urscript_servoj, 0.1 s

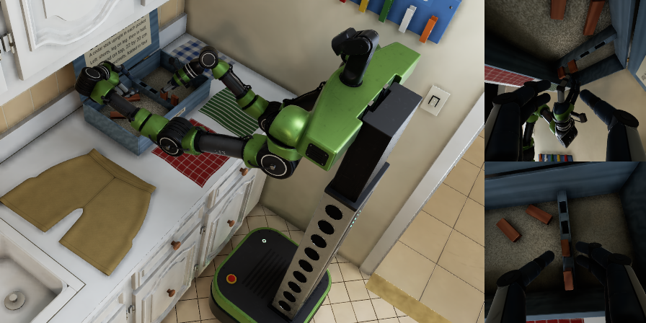R joints -15 31 95 33 -85 101, 708 -7 114, 55 3 -83, 3 -100 -2, 31, tips 0 -25 145, 12 23 147, -12 23 146. L joints 10 61 45 68 -87 153, 755 149 202, -25 -68 -69, 77 -57 28, 44, tips 0 31 145, 12 -30 147, -12 -30 146. Torso joints 566. Base. Camera -259 1169 1539, 28 -58 -77, -79 -59 15
servoj([-0.2612, 0.5358, 1.6661, 0.5738, -1.4833, 1.7615]) # right
rq_move(191) # right
set_thumb([0.000, -0.025, 0.145]) # right
set_index([0.012, 0.023, 0.147]) # right
set_middle([-0.012, 0.023, 0.146]) # right
servoj([0.1770, 1.0576, 0.7888, 1.1905, -1.5263, 2.6786]) # left
rq_move(167) # left
set_thumb([0.000, 0.031, 0.145]) # left
set_index([0.012, -0.030, 0.147]) # left
set_middle([-0.012, -0.030, 0.146]) # left
set_torso([0.566])
set_base([0.000, 0.000, 0.0000])

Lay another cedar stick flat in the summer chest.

servoj([-0.2517, 0.4791, 1.8212, 0.5939, -1.4346, 1.8528]) # right
rq_move(190) # right
set_thumb([0.000, -0.026, 0.145]) # right
set_middle([-0.012, 0.023, 0.147]) # right
servoj([0.1716, 1.0717, 0.7749, 1.1445, -1.5206, 2.6454]) # left
set_middle([-0.012, -0.029, 0.146]) # left
